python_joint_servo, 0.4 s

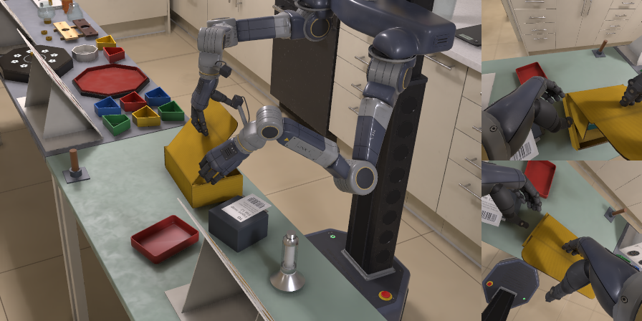R joints 6 89 -71 65 77 -105 56, 497 9 212, -56 0 -83, 83 0 -56, 96, tips 15 -11 123, 21 105 124, 4 105 126, -13 106 122, -28 104 102. L joints 34 44 -38 90 48 -85 40, 564 139 146, -10 -61 -79, -97 -10 21, 45, tips 15 -16 125, 20 -77 126, 4 -77 125, -13 -77 121, -28 -79 109. Torso joints 534. Base. Camera 1152 1561 1118, -36 -77 -53, -91 41 2
right.servo_j([0.098, 1.545, -1.237, 1.129, 1.348, -1.828, 0.982])
right.gripper.move(0.096)
right.move_thumb(0.015, -0.011, 0.123)
right.move_index(0.021, 0.105, 0.124)
right.move_middle(0.004, 0.105, 0.126)
right.move_ring(-0.013, 0.106, 0.122)
right.move_little(-0.028, 0.104, 0.102)
left.servo_j([0.599, 0.764, -0.670, 1.575, 0.838, -1.484, 0.695])
left.gripper.move(0.045)
left.move_thumb(0.015, -0.016, 0.125)
left.move_index(0.020, -0.077, 0.126)
left.move_middle(0.004, -0.077, 0.125)
left.move_ring(-0.013, -0.077, 0.121)
left.move_little(-0.028, -0.079, 0.109)
torso.move(0.534)
base.move(0.000, 0.000, 0.000)

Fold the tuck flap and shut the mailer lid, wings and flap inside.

right.servo_j([0.098, 1.544, -1.237, 1.129, 1.350, -1.829, 0.982])
right.move_thumb(0.015, -0.011, 0.124)
right.move_index(0.021, 0.105, 0.125)
right.move_ring(-0.012, 0.106, 0.122)
left.servo_j([0.478, 0.951, -0.687, 1.282, 1.002, -1.446, 0.268])
left.move_middle(0.004, -0.076, 0.125)
left.move_ring(-0.013, -0.078, 0.121)
